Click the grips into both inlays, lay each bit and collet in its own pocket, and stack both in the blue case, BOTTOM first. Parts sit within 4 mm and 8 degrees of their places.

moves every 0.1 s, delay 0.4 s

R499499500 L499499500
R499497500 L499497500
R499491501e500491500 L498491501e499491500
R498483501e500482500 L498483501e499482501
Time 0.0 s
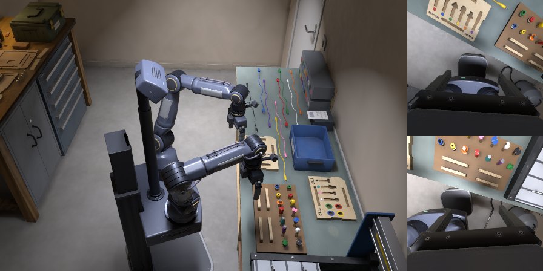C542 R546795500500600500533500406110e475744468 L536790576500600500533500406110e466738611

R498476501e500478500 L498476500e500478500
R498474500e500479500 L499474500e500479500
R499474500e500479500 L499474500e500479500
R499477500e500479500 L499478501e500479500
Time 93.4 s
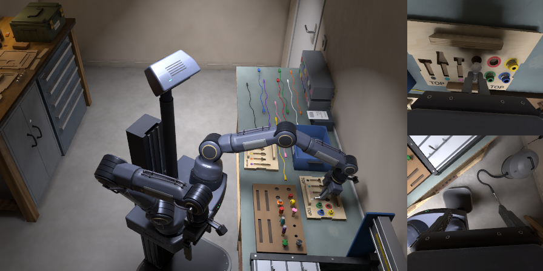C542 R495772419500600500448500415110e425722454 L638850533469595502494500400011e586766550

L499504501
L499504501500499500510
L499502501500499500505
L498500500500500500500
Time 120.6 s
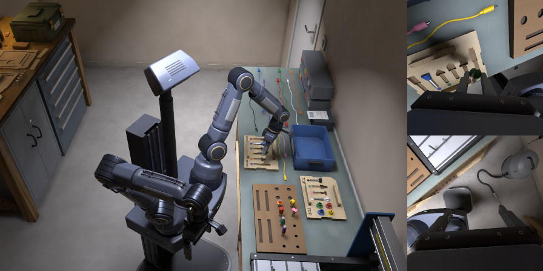C542 R495772419500600500448500415110e425721454 L576836599474596488460478411027e538723592

L499507512504495500500
L500506505502498500500
L500503501
hold
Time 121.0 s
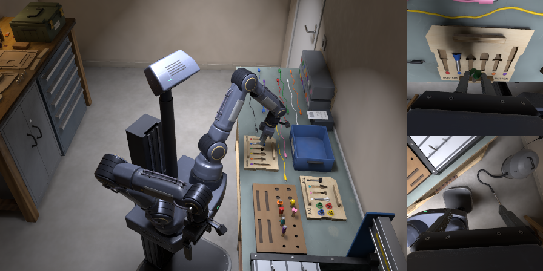C542 R495772419500600500448500415110e425721454 L575840619473596501489498401027e542726594

hold
hold
hold
hold
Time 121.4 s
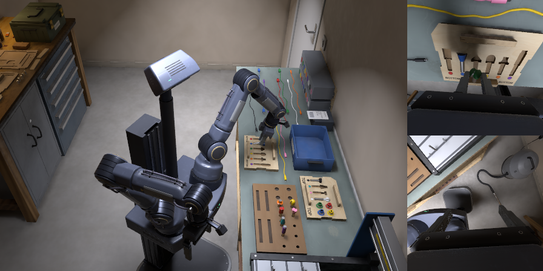C542 R495772419500600500448500415110e425721454 L575842621473596503492500400027e545727595

L502505500
L503511499
L502514499
L501514500
L500511500
L499507500
L496505500
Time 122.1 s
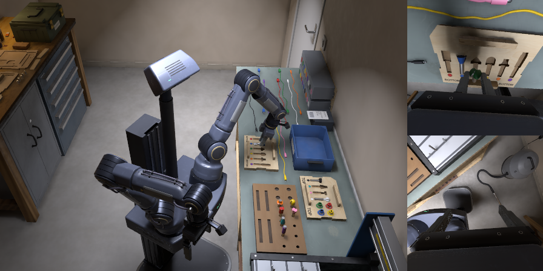C542 R495772419500600500448500415110e425721454 L576845621473596503491500400027e547729596

L495504500
L497504500
L499504500
L499505500
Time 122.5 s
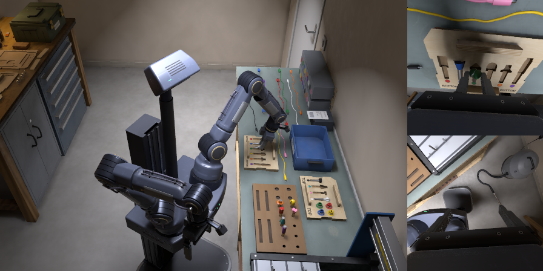C542 R495772419500600500448500415110e425721454 L576850621473596503491500400027e550731597

L499505501500500500510
L498503501500500500505
hold
hold
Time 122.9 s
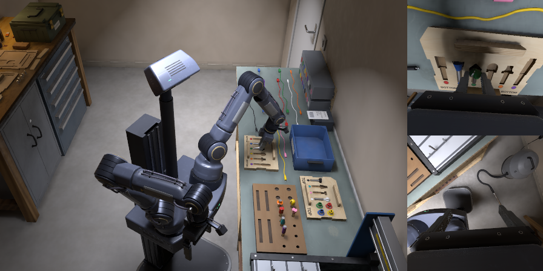C542 R495772419500600500448500415110e425721454 L576852621473596503491500400027e551732597

L498499500
hold
hold
hold
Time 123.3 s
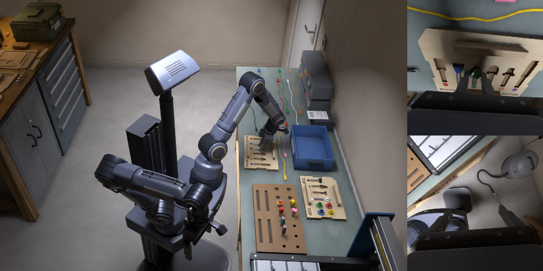C542 R495772419500600500448500415110e425721454 L576853621473596503491500400029e552733598

hold
hold
hold
L500500499
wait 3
L499495500
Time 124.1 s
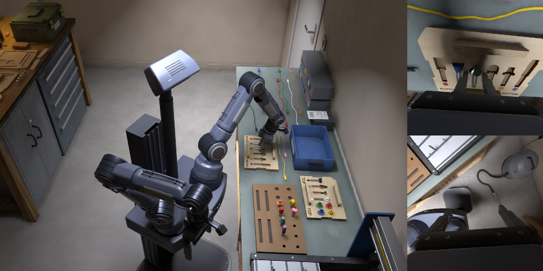C542 R495772419500600500448500415110e425721454 L575853621473596503491500400032e551733598

L499491499500500500504
L500486495498502499500
L502482489496506498500
L505484478492511496500
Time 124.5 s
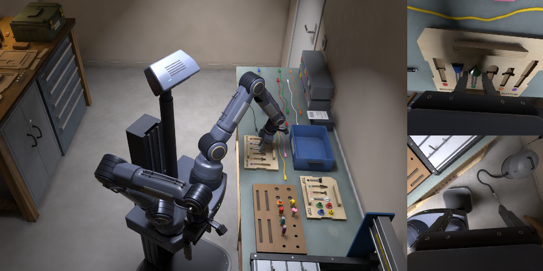C542 R495772419500600500448500415110e425721454 L576853621473596503491500400032e552733598

L508488466488516493500
L511491455483521491500
L513493445480526489500
L515494439478528487500
